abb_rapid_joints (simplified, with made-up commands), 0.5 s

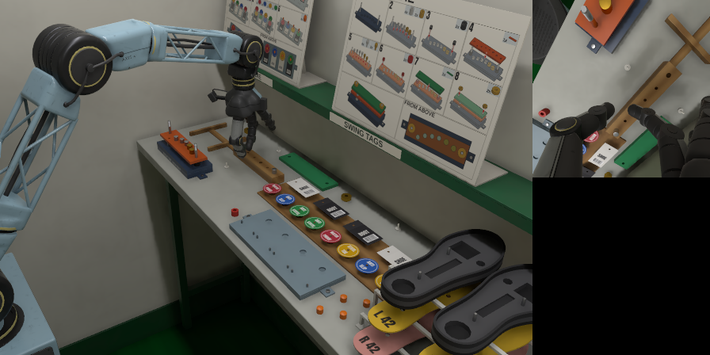R joints -6 32 6 74 -3 74 -20, 803 124 88, 0 0 -100, 85 53 0, 21, tips 0 -23 176, 30 125 157, 0 21 178, -30 124 157. Torso joints 258. Base. Camera 68 -1015 783, 50 70 -51, 81 -58 -1
MoveAbsJ [-5.8,31.7,5.8,74.4,-3.1,74.1,-20.3], v10, fine, tool0;
g_MoveTo 21.3;
Set_thumb [0.0,-23.3,175.8];
Set_index [30.3,125.0,156.7];
Set_middle [0.0,21.3,178.4];
Set_ring [-30.3,124.3,157.1];
Set_torso [257.6];
Set_base [0.0,0.0,0.0];

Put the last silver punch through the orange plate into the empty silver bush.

MoveAbsJ [-0.7,35.6,4.9,70.3,-3.1,73.9,-26.2], v200, fine, tool0;
g_MoveTo 21.5;
Set_thumb [0.0,-24.0,175.8];
Set_index [30.3,125.4,156.4];
Set_middle [0.0,21.4,178.4];
Set_ring [-30.3,124.2,157.3];
Set_base [0.1,0.0,0.0];
